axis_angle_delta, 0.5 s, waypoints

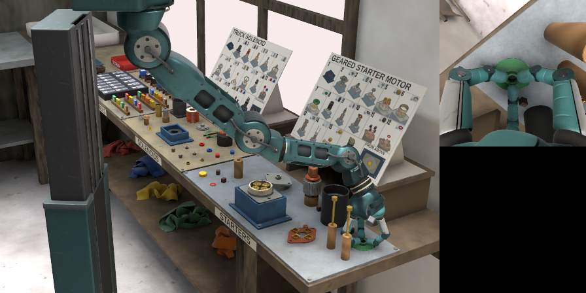R 630 51 8, 0 0 -100, -86 51 0, 18, tips 0 -18 136, 15 8 136, -15 9 136. Base. Camera 340 -1473 951, -6 91 -40, 100 6 0

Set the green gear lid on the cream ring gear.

position: 0.1 0.0 4.2; gripper: 0.3; thumb: 0.0 0.5 -0.3; index: -0.8 -0.5 -0.5; middle: 0.8 -0.5 -0.5
base: 0.0 0.0 0.1
